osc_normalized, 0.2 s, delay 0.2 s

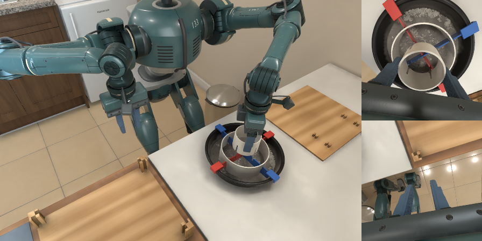R 339 -289 167, 0 1 -100, 0 -100 -1, 34. L 505 15 109, -1 1 -100, 76 -65 -1, 78. Base. Camera 827 -411 663, -61 36 -70, 50 86 1

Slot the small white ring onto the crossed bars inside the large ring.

[0.000, 0.000, 0.000, 0.000, 0.000, 0.000, 0.39, 0.003, 0.003, -0.115, -0.001, 0.006, 0.000, -0.31, 0.000, 0.000, 0.000]
